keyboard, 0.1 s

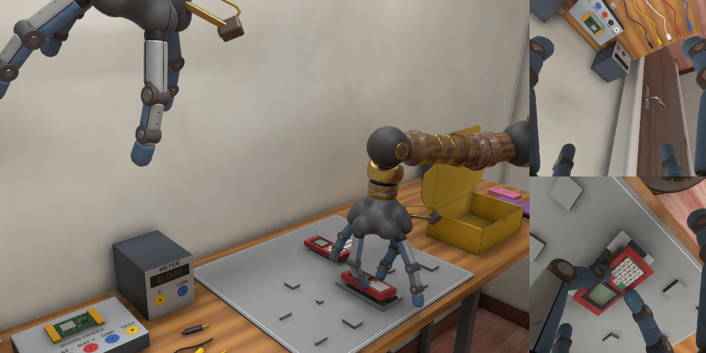R 234 551 914, -4 100 -6, -80 -7 -59, 31, tips 0 -25 179, 115 0 177, 0 26 179, -117 0 177. L -200 104 574, -48 87 14, 64 45 -62, 195, tips 0 110 179, 110 0 179, 0 -110 179, -110 0 179. Camera 606, 0 34 94, 100 -1 0

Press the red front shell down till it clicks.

R> d1 w1 i1 q1 x15
